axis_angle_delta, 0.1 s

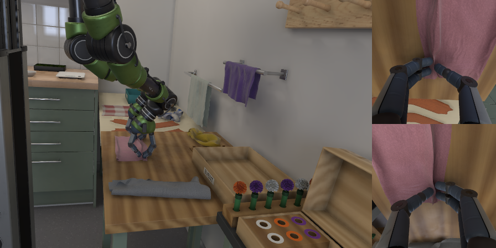R 321 130 15, 1 0 -100, 100 0 1, 2, tips 0 -9 142, 12 11 144, -12 10 144. L 320 329 15, 1 0 -100, -100 0 -1, 3, tips 0 9 142, 12 -11 144, -12 -12 144. Camera 199 -919 455, 25 93 -28, 97 -23 10

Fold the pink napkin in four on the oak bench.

right position: 0.0 -0.1 -0.3; gripper: 0.8; thumb: 0.0 -0.4 0.2; index: 0.0 0.2 0.1; middle: 0.0 0.3 0.1
left position: -0.1 0.0 -0.2; gripper: 0.8; thumb: 0.0 0.4 0.2; index: 0.0 -0.2 0.1; middle: 0.0 -0.2 0.1
